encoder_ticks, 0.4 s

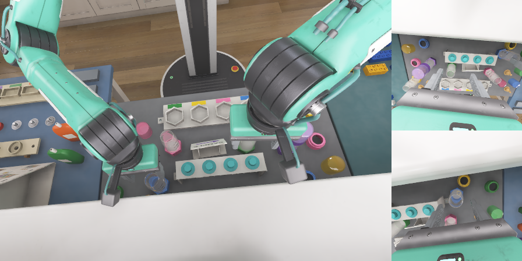R joints 52 29 -56 85 -131 92 -138, 675 -188 147, 16 0 -99, 2 -100 0, 68. L joints 90 22 -99 82 91 -81 53, 657 73 257, 1 0 -100, -12 -99 0, 68. Torso joints 685. Base. Camera 792 -22 672, -39 -5 -92, 9 99 -9
2636,2377,1416,3015,563,3091,474,68,3075,2295,924,2978,3083,1128,2653,68,685,0,0,2048

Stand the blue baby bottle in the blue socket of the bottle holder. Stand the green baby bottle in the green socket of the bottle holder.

2636,2372,1416,3014,554,3084,483,68,3004,2356,875,3096,2996,1207,2654,68,684,0,0,2048
